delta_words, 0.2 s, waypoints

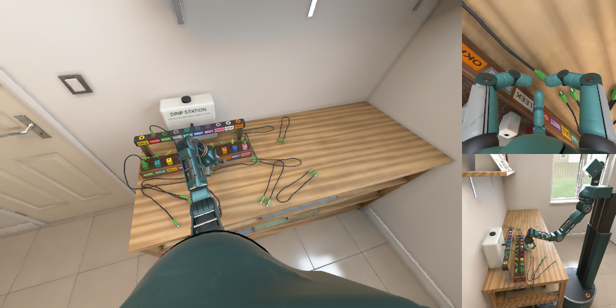R -116 679 456, 0 100 0, -80 0 -60, 24, tips 0 -20 136, 17 10 137, -18 10 136. Base. Camera 708, 0 77 64, 100 0 0

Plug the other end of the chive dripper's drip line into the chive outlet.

R right 14 down 29 away 1 cw 1 close 1t500500500i500500500m500500500 B500500499
